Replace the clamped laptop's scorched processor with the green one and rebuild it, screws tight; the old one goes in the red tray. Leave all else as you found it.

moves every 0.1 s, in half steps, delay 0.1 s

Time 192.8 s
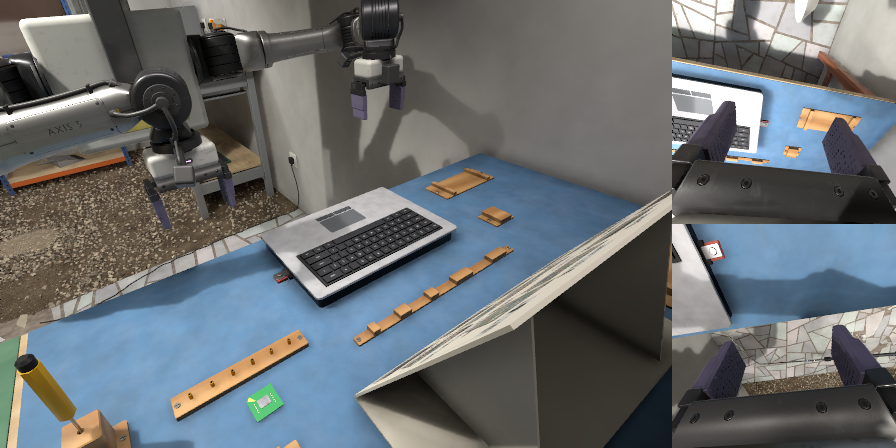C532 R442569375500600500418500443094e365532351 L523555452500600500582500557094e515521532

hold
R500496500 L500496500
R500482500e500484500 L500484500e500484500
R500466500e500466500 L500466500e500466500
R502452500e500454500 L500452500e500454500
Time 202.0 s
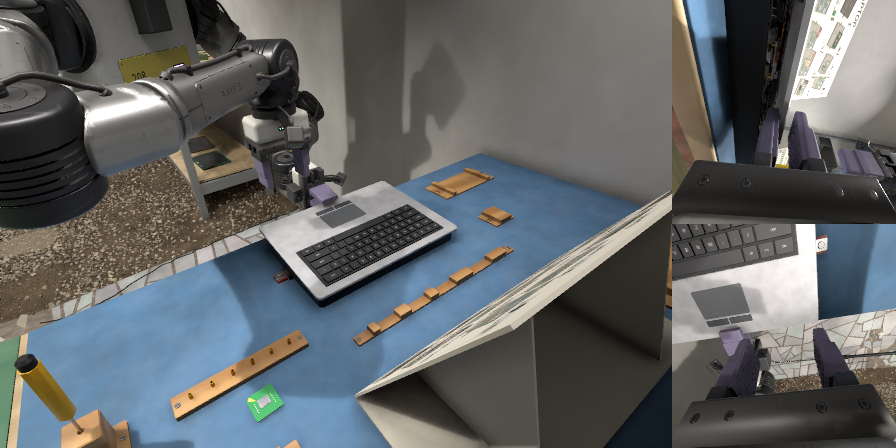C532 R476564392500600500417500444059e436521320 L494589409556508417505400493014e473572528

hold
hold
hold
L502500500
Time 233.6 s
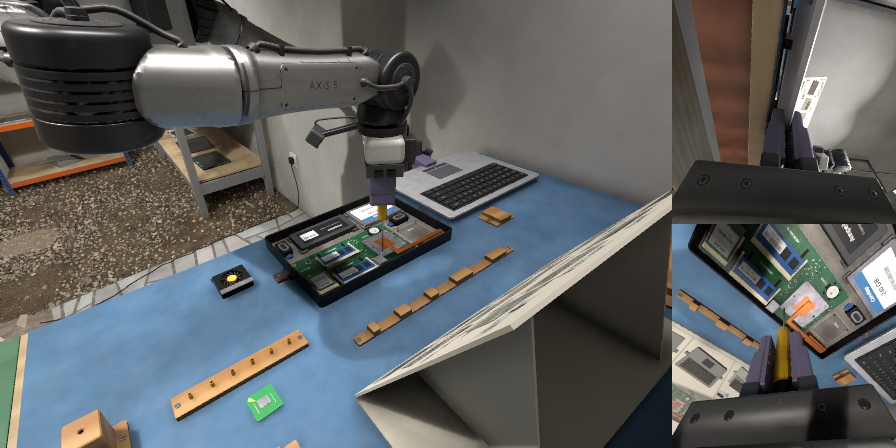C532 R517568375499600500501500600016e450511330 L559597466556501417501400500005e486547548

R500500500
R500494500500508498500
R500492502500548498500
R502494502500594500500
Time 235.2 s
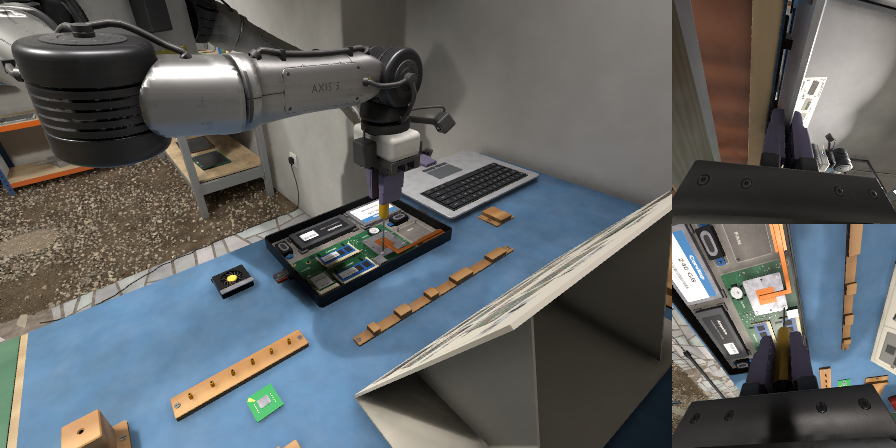C532 R518567375500600500543500409016e450513331 L559597466556501417501400500005e486547548

R500500496500624500500
R500500496502624500500e498504498
R498502496502622500500
R498500496500622500500
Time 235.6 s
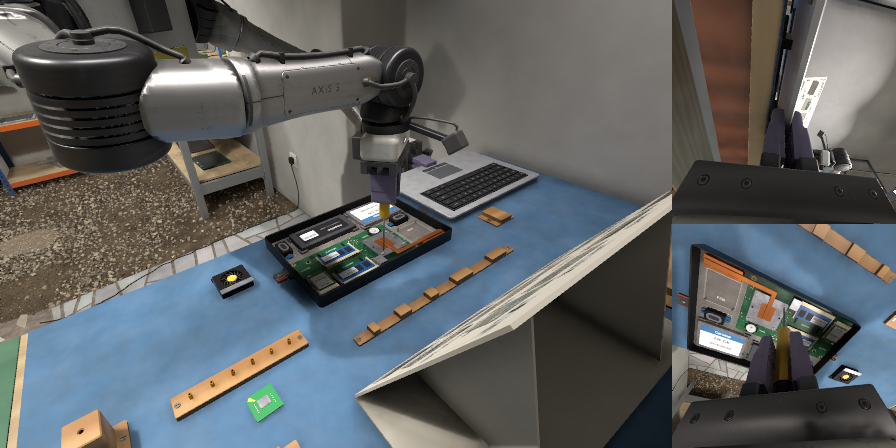C532 R518567375500600500456500410016e450515331 L559597466556501417501400500005e486547548

R496500498500622500500e498504498
R498498498500622500500
R498498498500624500500
R496502500502616500500
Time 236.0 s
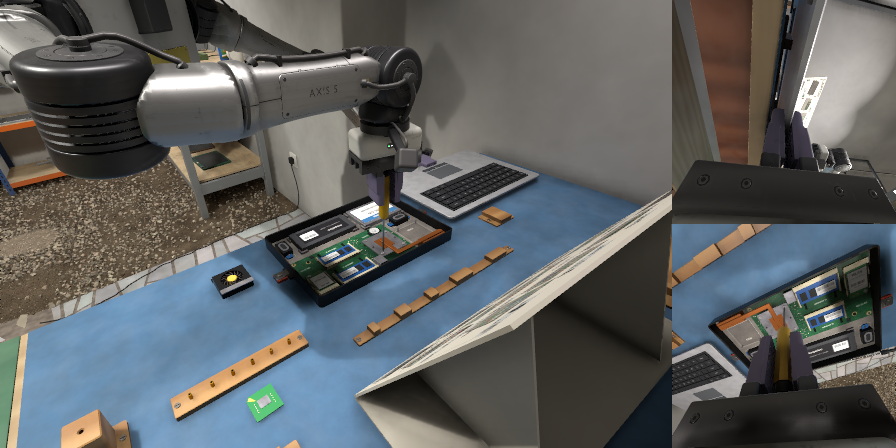C532 R518567374500600500403500478016e449516330 L559597466556501417501400500005e486547548

R496508500500574500500
R500512500500520500500
R504508500500454500500e502496502
R504506500500404498500e506486502
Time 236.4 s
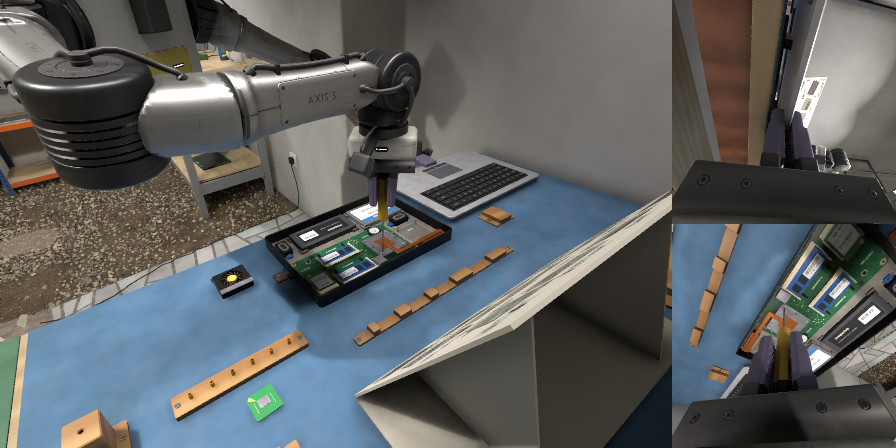C532 R517568374500600500401500516016e449518330 L559597466556501417501400500005e486547548

R504506502498380498500
R502506502498376498500
R502506502500376498500
R502506502500376498500e504492502
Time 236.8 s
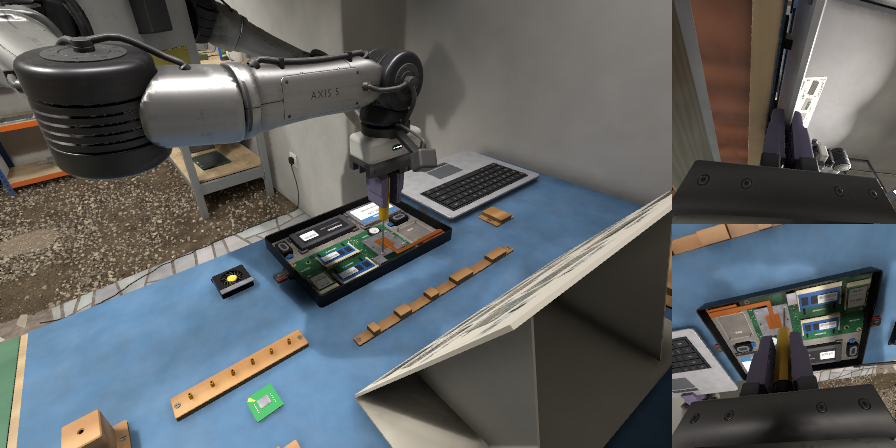C532 R518568374500600500422500437016e449516331 L559597466556501417501400500005e486547548

R502506504500374498500
R502506504498374498500
R500506504498376498500
R500506502500376498500e504494502
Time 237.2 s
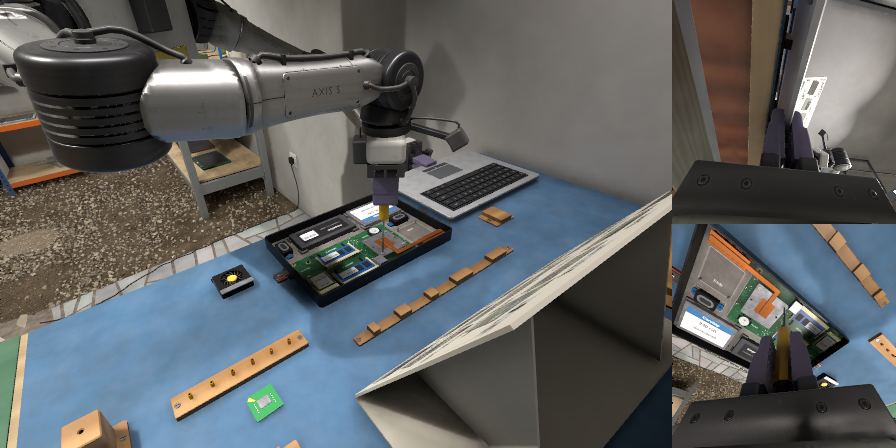C532 R518568375500600500500500400016e450515331 L559597466556501417501400500005e486547548

R500506502500374500500
R498506502498374498500
R498506502498374498500e498496498
R498506500500376498500
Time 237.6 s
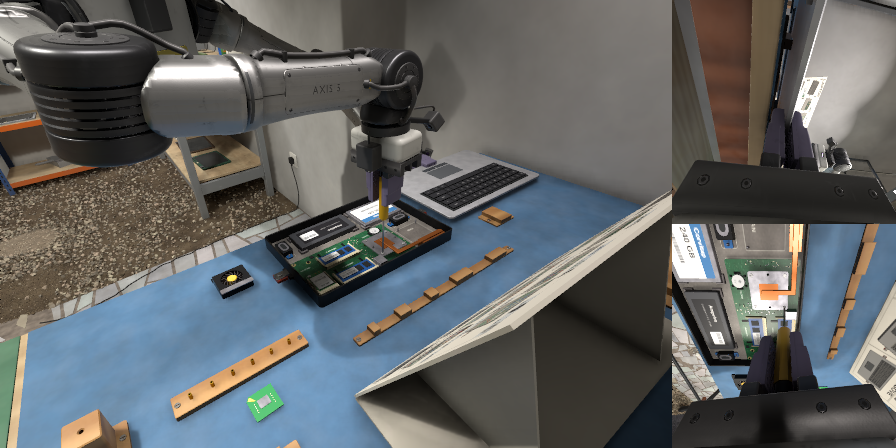C532 R518568376500600500578500438016e450513331 L559597466556501417501400500005e486547548

R498506500500376498500
R498506500498374498500e502492500
R498506500498374498500
R498506498500374498500
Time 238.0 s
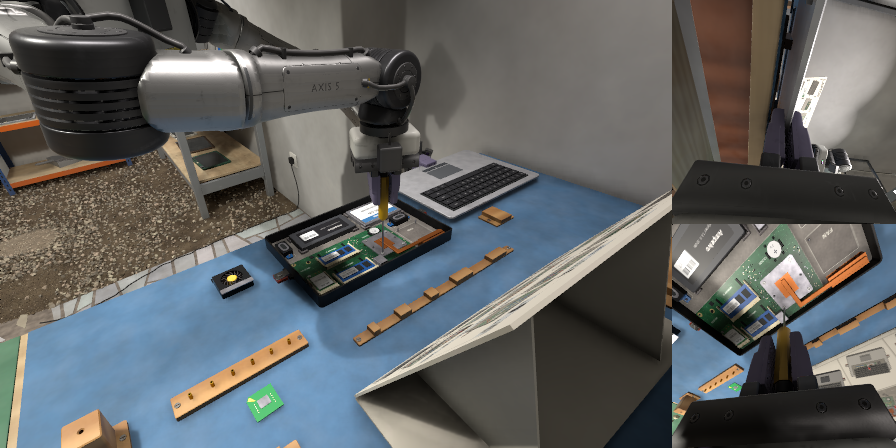C532 R517568376499600500598501522016e450512331 L559597466556501417500400500005e486547548

R498506498500376498500
R498506498500376498500e496496496
R500506496500374498500
R500506496500382498500
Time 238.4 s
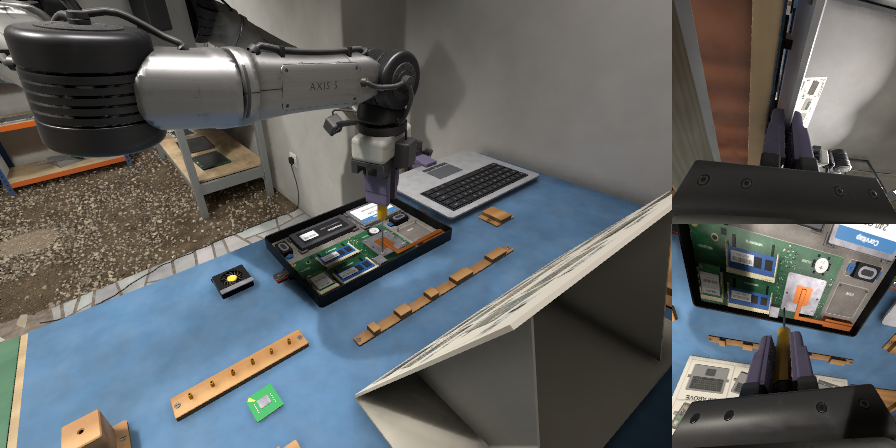C532 R517568375499600500534500594016e450511330 L559597466556501417501400500005e486546548

R500506498500424498500
Re502496500
hold
R502506500500498498500
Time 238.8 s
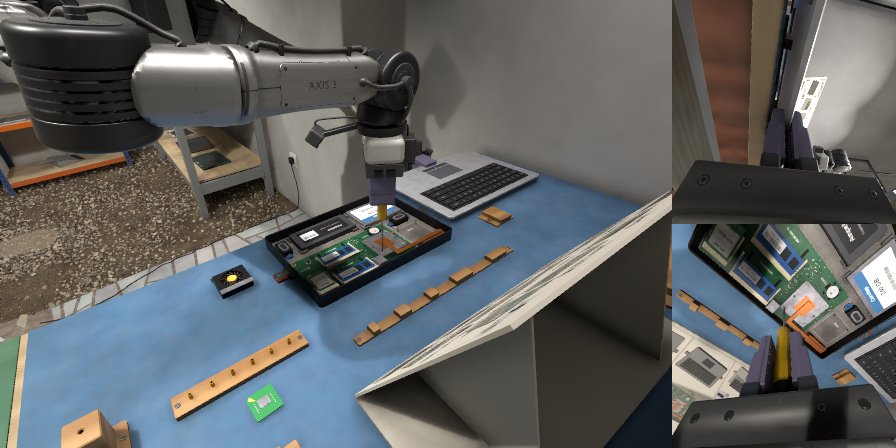C532 R517568375499600500502500600016e450510330 L559597466556500417500400500005e486547548

hold
hold
R500500500
R500494500500508498500
R500492502500548498500
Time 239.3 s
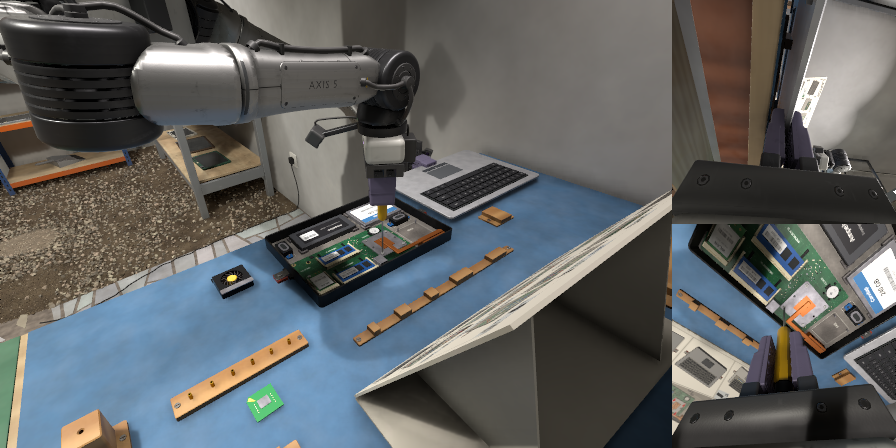C532 R517568375499600500501500600016e450510330 L559597466556501417501400500005e486547548

R500496504500594500500
R502500504500618500500e504498504
R502500504500622500500
R504498502500622500500
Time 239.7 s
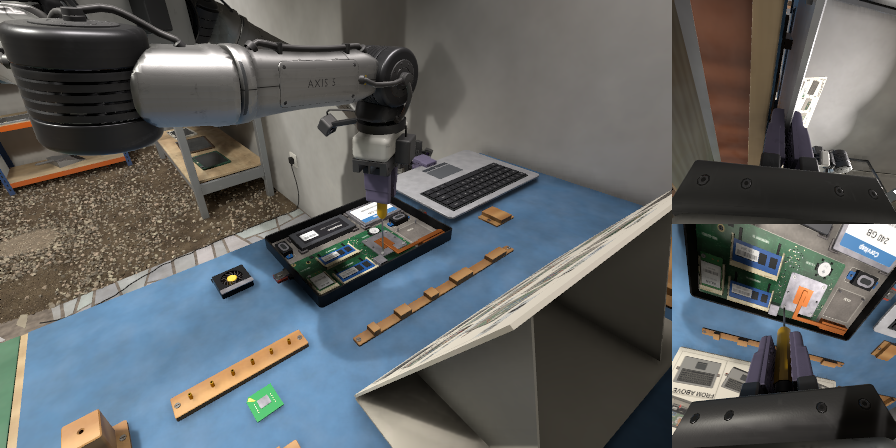C532 R517567376500600500555500584016e450510330 L559597466556501417501400500005e486547548

R502500502500622500500
R504500500500624500500e500506502
R504500500500624500500
R506500500502622500500e504502504
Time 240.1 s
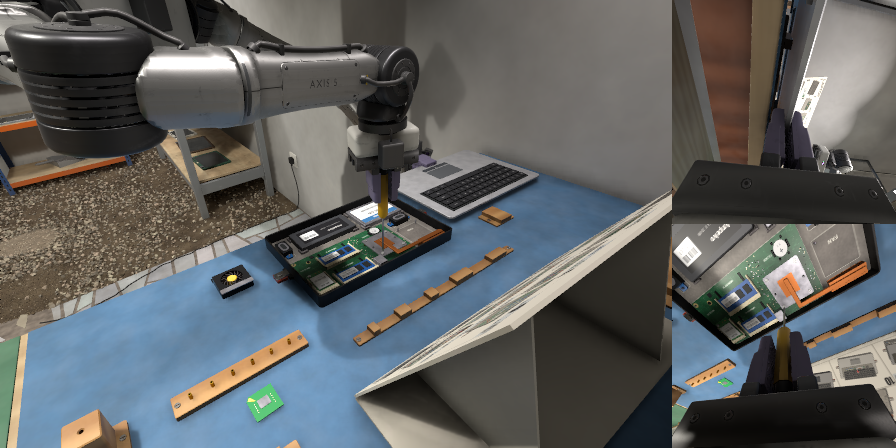C532 R517567376500600499599500510016e450511330 L559597466556501417501400500005e486547548

R504502498502622500500
R502500496500624500500
R502500496500624500500e500502500
R502500498500622500500
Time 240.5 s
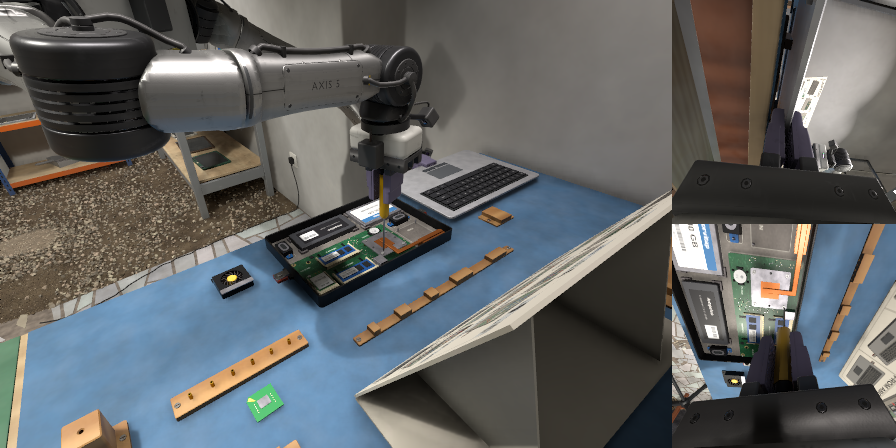C532 R518567375500600500570500429016e450513331 L559597466556501417501400500005e486547548

R502498498502622500500
R500500496502624500500
R500500494500624500500e498502498
R500500496500622500500
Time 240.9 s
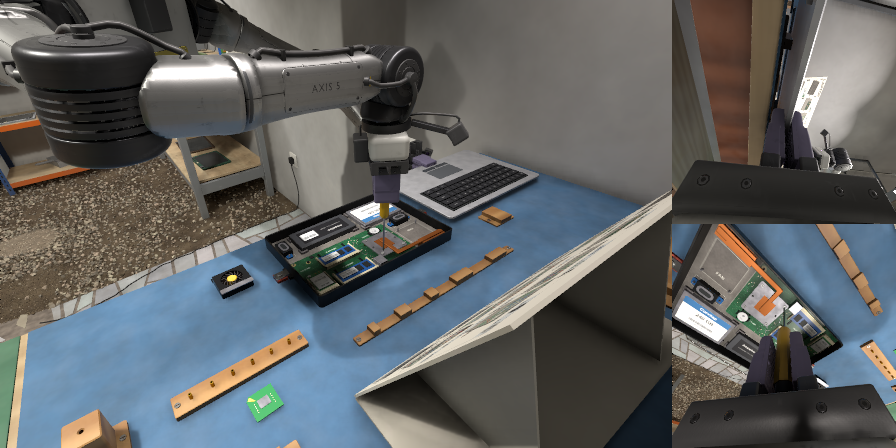C532 R518567375500600500488500401016e450514331 L559597466556501417501400500005e486547548

R498498498500622500500
R496500498500624500500e498504498
R496500498500624500500
R498500498502622500500
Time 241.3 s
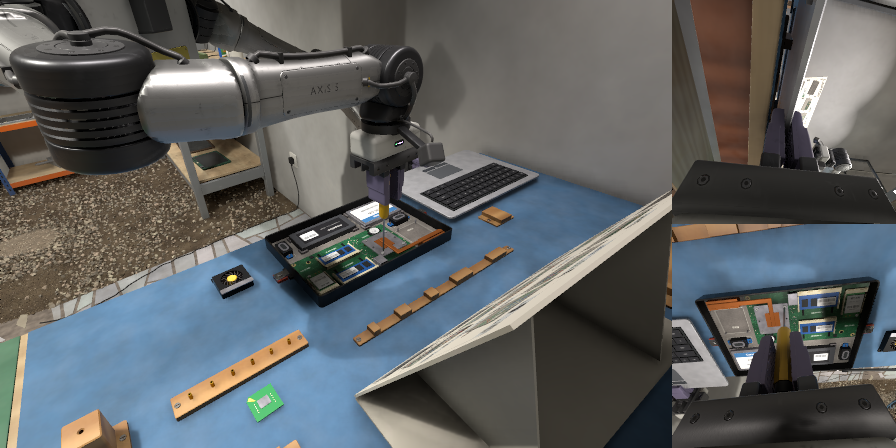C532 R518567374500600499415500447016e449515330 L559597466556501417501400500005e486547548

R496502500502614500500
R498506500500574500500
R500512500500520500500
R502510500500454500500e504492502
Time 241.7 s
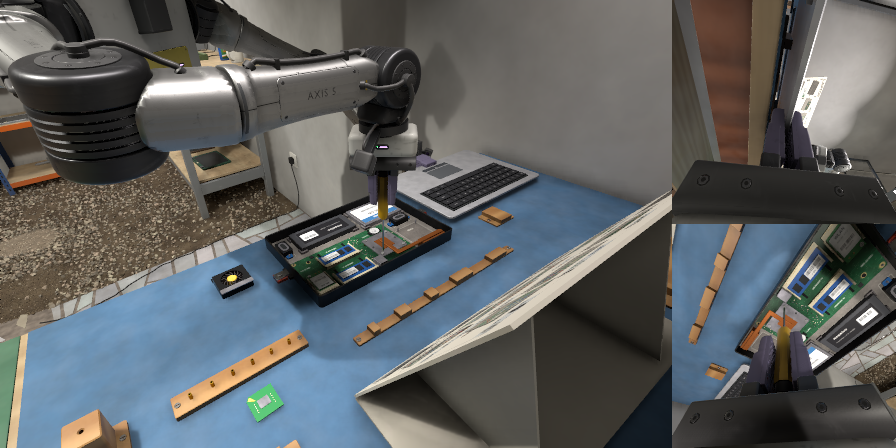C532 R517568374500600500402500520016e449517330 L559597466556501417501400500005e486547548

R504506500498406498500
R504506502498382498500
R504506502498376498500
R502506502500374498500e504492502
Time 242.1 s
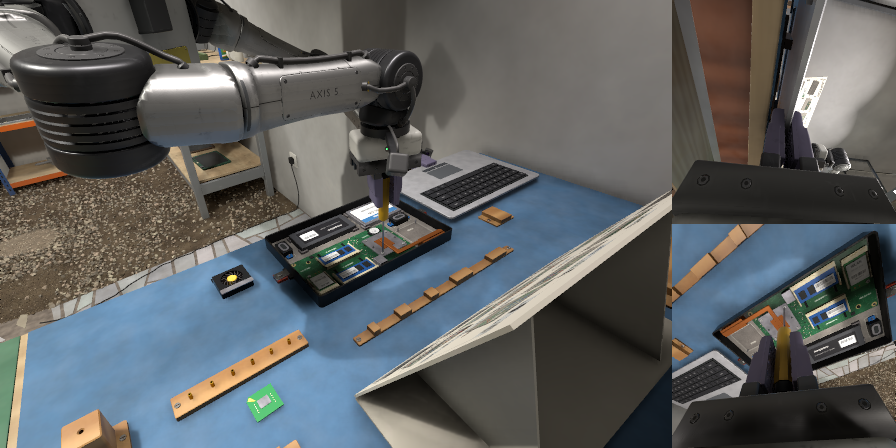C532 R518568374500600500406500467016e449516330 L559597466556501417501400500005e486547548

R502506502500374498500
R502506502500374498500
R502506504498374498500
R500506504498376498500e500494500
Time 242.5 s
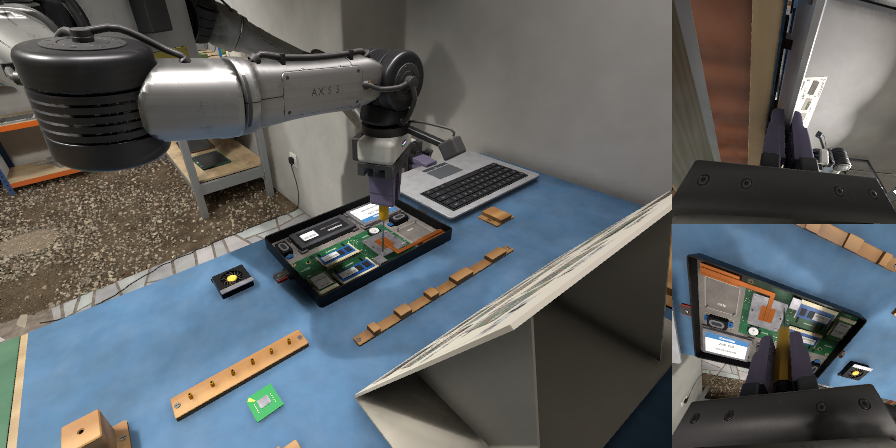C532 R518568375500600500467500406016e450514331 L559597466556501417501400500005e486547548

R500506502498376498500
R500506502500374500500
R500506502500374500500e500496500
R498506502498374498500
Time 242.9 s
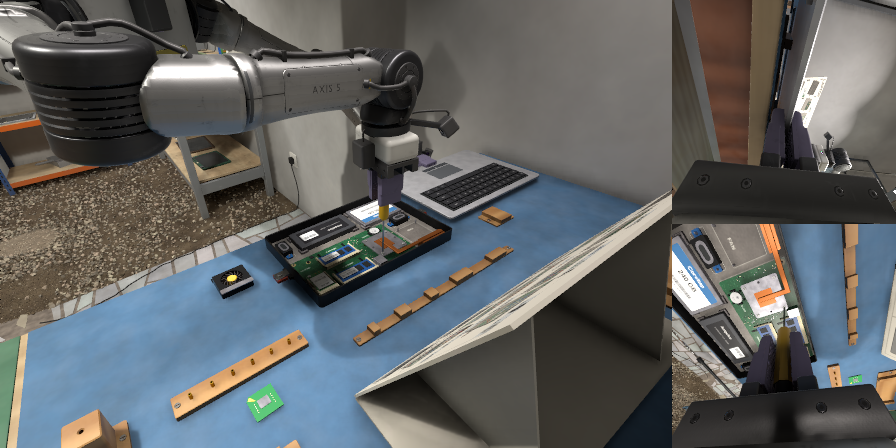C532 R518568375500600500553501415016e450513331 L559597466556501417501400500005e486547548

R496506502498374498500
R498506500500374498500e500492498
R498506498500376498500
R498506498500376498500
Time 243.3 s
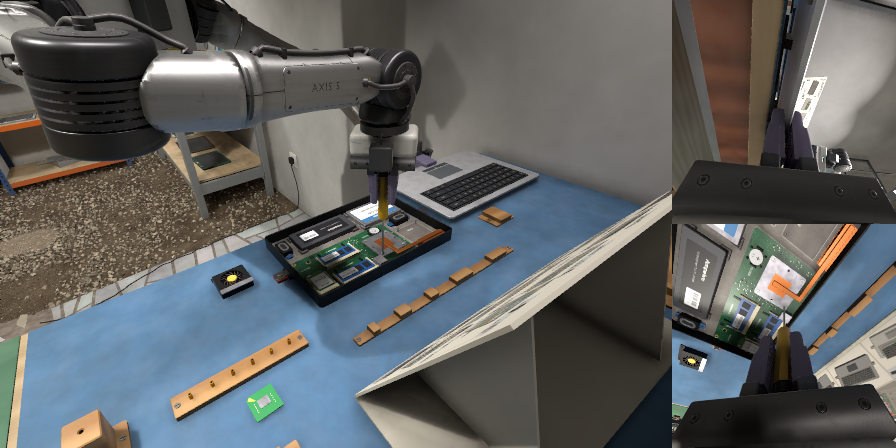C532 R518568376499600500599501489016e450512331 L559597466556501417501400500005e486547548

R498506498498374498500
R498506498498374498500e496494496
R498506496500376498500
R500506496500376498500
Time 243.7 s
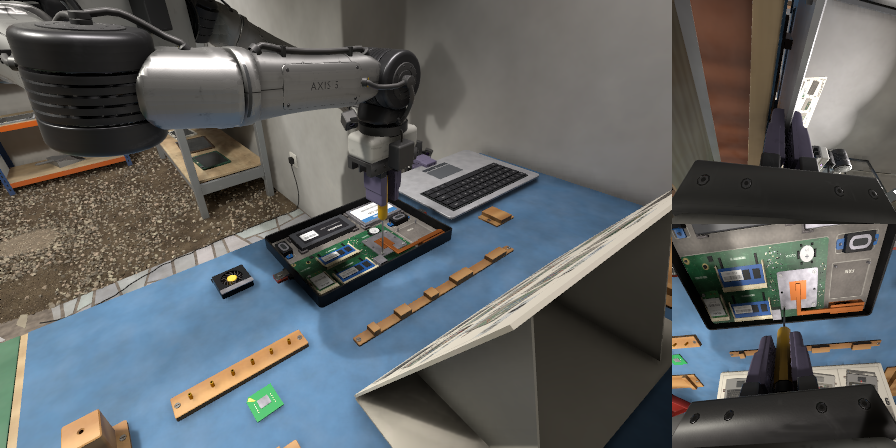C532 R517568376499600500571501570016e450511330 L559597466556501417501400500005e486547548

R500506496500382498500e500494498
R502506498500424498500
R502506500500470498500
hold
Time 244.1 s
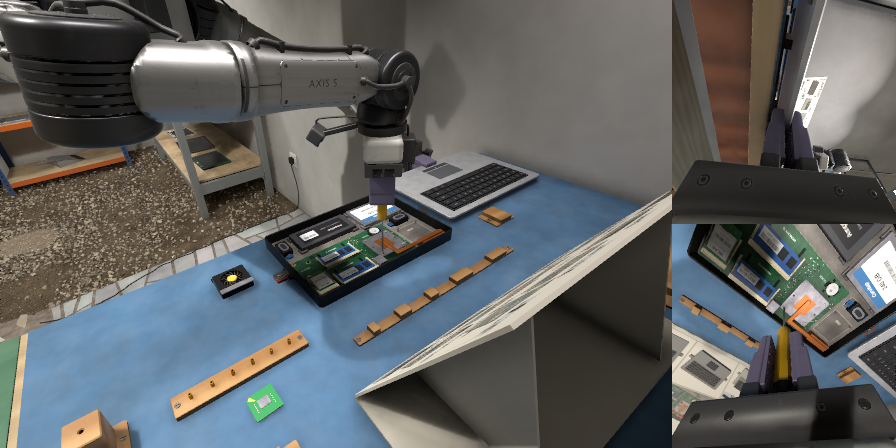C532 R517568375499600500504500600016e450509330 L559597466556500417500400500005e486547548

hold
R500500500
R500494500500506498500
R500492500500548498500
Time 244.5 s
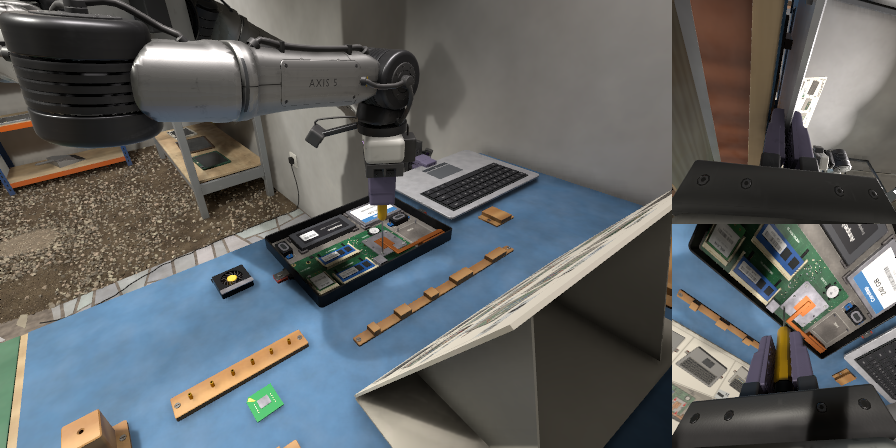C532 R517568375500600500503500600016e450509330 L559597466556501417501400500005e486547548

R500494502500594500500
R500500504500618500500
R502500504500622500500e504500504
R504500504500622500500
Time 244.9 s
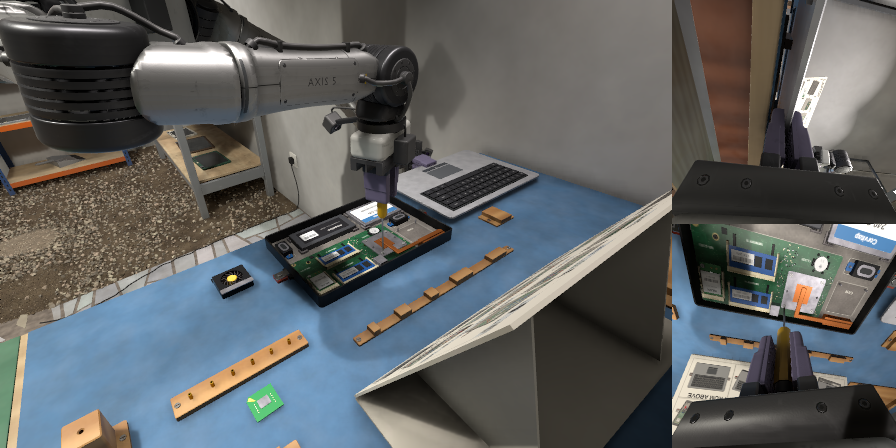C532 R517567376500600500572500570016e450510330 L559597466556501417501400500005e486547548

R504500502500622500500
R504500502500624500500
R504500500500624500500e498502500
R504500498500622500500
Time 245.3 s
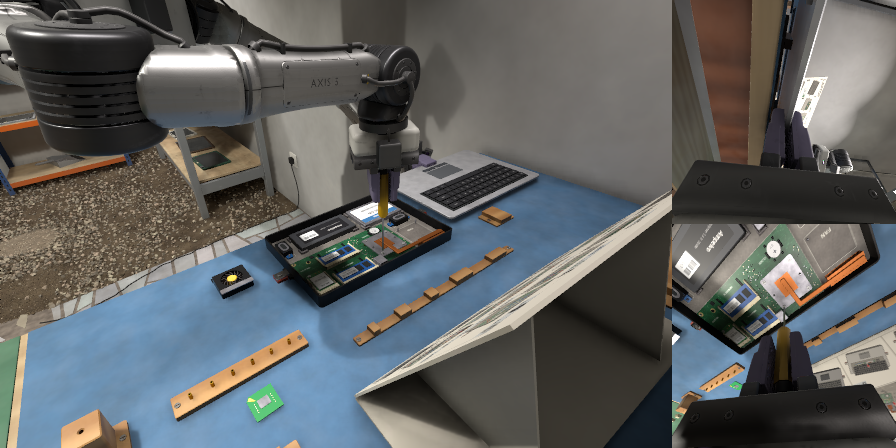C532 R518567376500600500600500499016e450511331 L559597466556501417501400500005e486547549

R504500498500622500500
R504500498500622500500e502504502
R502500498500624500500
R502500496502624500500
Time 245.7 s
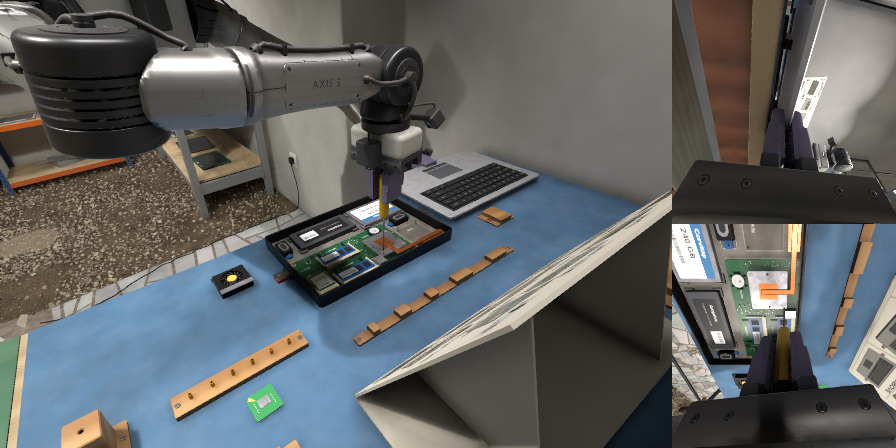C532 R518567376500600499562500422016e451512331 L559597466556501417501400500005e486547548

R502500496502624500500e498502498
R500500496500622500500
R500500496500622500500
R498500496500622500500
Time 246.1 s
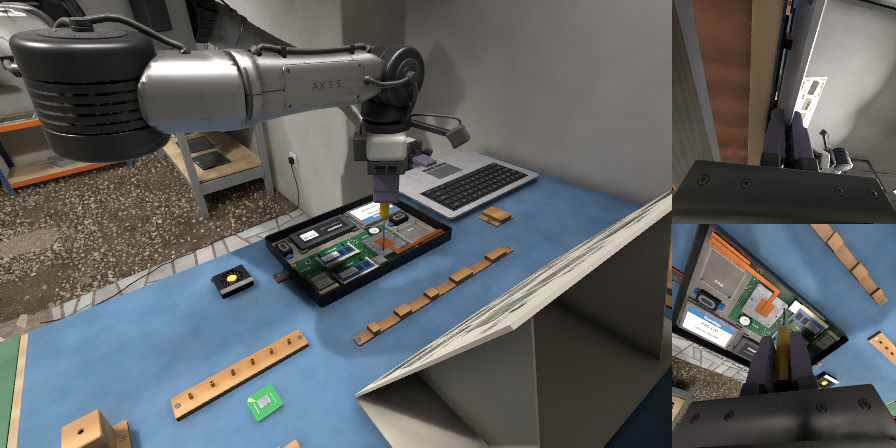C532 R518567375500600500477500403016e450512331 L559597466556501417501400500005e486547548

R498500496500624500500e498502498
R498500498500624500500
R498500498500622500500
R496500500500622500500e498506498
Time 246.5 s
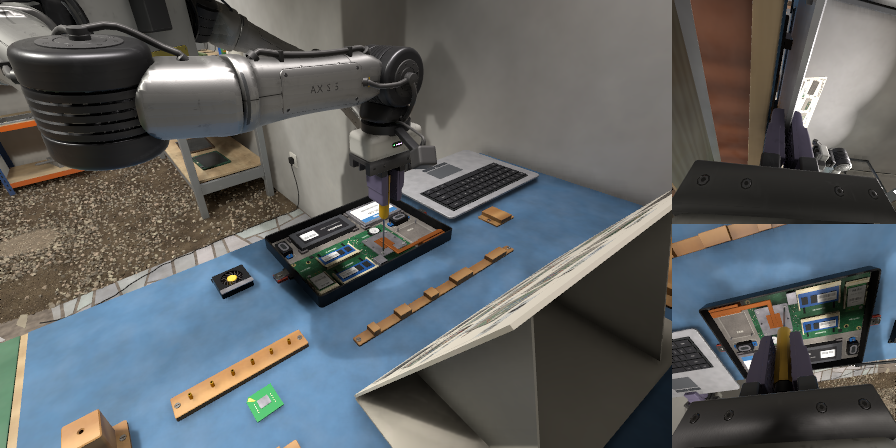C532 R518567374500600500410500457016e450514330 L559597466556501417501400500005e486547548

R496500500500614500500
R498506500500574500500
R500512500500520500500
R502510500500456498500
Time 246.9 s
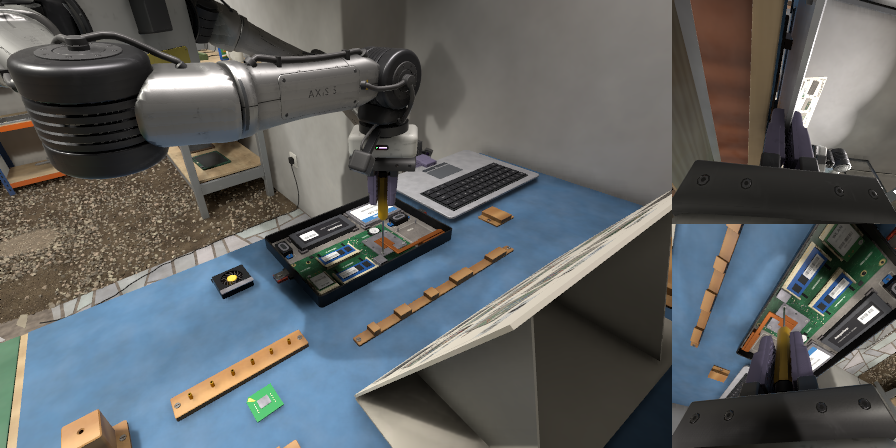C532 R517568374500600500402500519016e449516330 L559597466556501417501400500005e486547548

R504506500500406498500e504492502
R504506500500380498500
R504506502498376498500
R502506504498376498500
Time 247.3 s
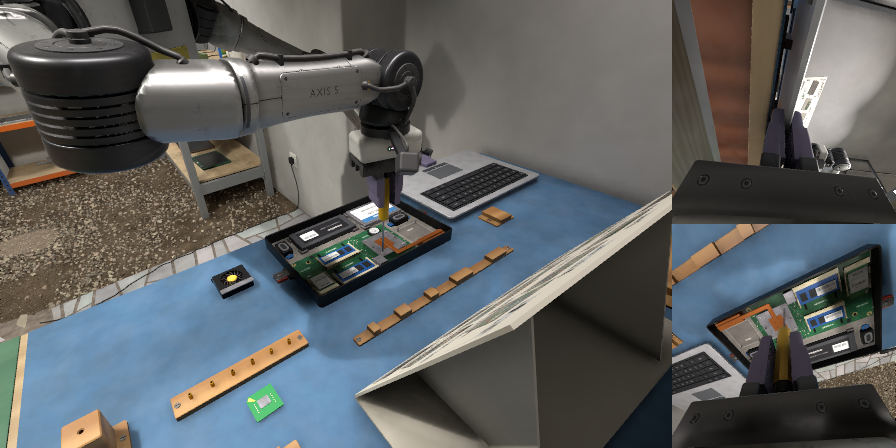C532 R518568374500600500410500456016e449514330 L559597466556501417501400500005e486547548

R502506504500374498500e502496502
R502506502500374500500
R502506502500374500500
R500506504498374498500e504492502
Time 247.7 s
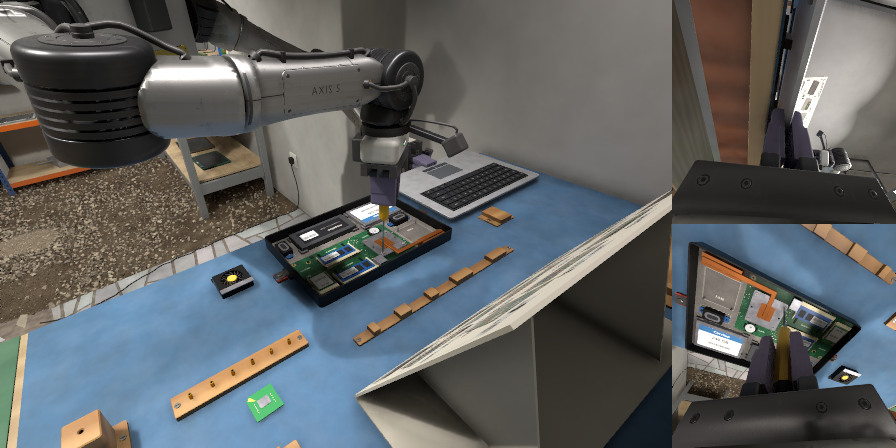C532 R518568375500600500478500402016e450514331 L559597466556501417501400500005e486547548

R498506504500376498500
R498506502500376498500
R498506502500374498500
R498506502498374498500e498494498
